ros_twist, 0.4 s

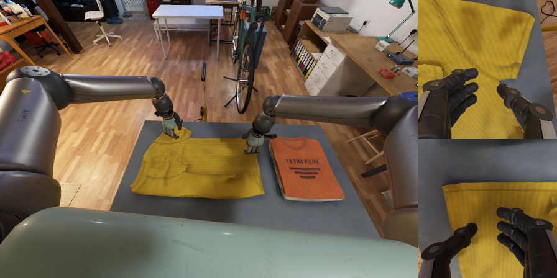R 549 -171 85, 12 2 -99, -98 -14 -12, 29, tips 0 -24 145, 23 23 147, 0 22 147, -23 22 146. L 604 232 100, 12 -6 -99, 89 -44 13, 28, tips 0 24 145, 23 -23 147, 0 -22 146, -23 -23 147. Base. Head 5 55. Camera 127 9 735, 57 5 -82, 9 -100 0

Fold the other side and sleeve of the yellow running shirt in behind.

right_twist: {linear: {x: 0.000, y: -0.005, z: -0.001}, angular: {x: 0.00, y: 0.00, z: 0.00}}
right_gripper: {position: 0.029}
right_thumb: {thumb_x: 0.000, thumb_y: 0.000, thumb_z: 0.000}
right_index: {index_x: 0.000, index_y: 0.000, index_z: 0.000}
right_middle: {middle_x: 0.000, middle_y: 0.000, middle_z: 0.000}
right_ring: {ring_x: 0.000, ring_y: 0.000, ring_z: 0.000}
left_twist: {linear: {x: 0.000, y: -0.005, z: 0.001}, angular: {x: 0.00, y: 0.00, z: 0.00}}
left_gripper: {position: 0.029}
left_thumb: {thumb_x: 0.000, thumb_y: 0.000, thumb_z: 0.000}
left_index: {index_x: 0.000, index_y: -0.001, index_z: -0.003}
left_middle: {middle_x: 0.000, middle_y: 0.000, middle_z: 0.000}
left_ring: {ring_x: 0.000, ring_y: 0.000, ring_z: 0.000}
cmd_vel: {linear: {x: 0.006, y: -0.001}, angular: {z: -0.161}}
head: {pan: 0.00, tilt: 0.00}
